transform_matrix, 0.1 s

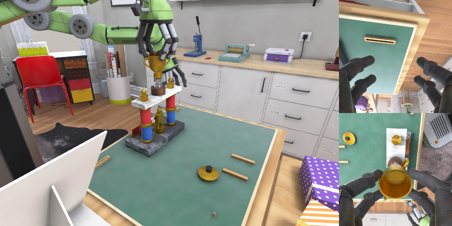R 592 -110 312, 0 0 -100, -84 54 0, 38, tips 19 -27 146, 18 27 146, -18 27 146, -18 -27 146. L 670 151 113, 38 -20 -90, 48 88 0, 68, tips 18 42 146, 18 -42 146, -18 -42 147, -18 42 146. Base. Camera 621 -734 424, 1 90 -45, 100 -2 -1
right matrix: -0.542 -0.840 0.000 0.592 -0.840 0.542 -0.002 -0.110 0.002 -0.001 -1.000 0.312; gripper: 0.038; thumb: 0.019 -0.027 0.146; index: 0.018 0.027 0.146; middle: -0.018 0.027 0.146; ring: -0.018 -0.027 0.146
left matrix: -0.792 0.477 0.381 0.670 0.431 0.879 -0.205 0.151 -0.433 0.002 -0.901 0.113; gripper: 0.068; thumb: 0.018 0.042 0.146; index: 0.018 -0.042 0.146; middle: -0.018 -0.042 0.147; ring: -0.018 0.042 0.146
base: 0.000 0.000 0.000

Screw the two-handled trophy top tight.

right matrix: -0.863 -0.506 -0.003 0.591 -0.506 0.863 -0.001 -0.110 0.003 0.000 -1.000 0.313; gripper: 0.024; thumb: 0.019 -0.013 0.142; index: 0.018 0.007 0.140; middle: -0.018 0.006 0.140; ring: -0.018 -0.005 0.140
left matrix: -0.792 0.477 0.381 0.669 0.431 0.879 -0.204 0.151 -0.432 0.003 -0.902 0.113; ring: -0.018 0.042 0.147
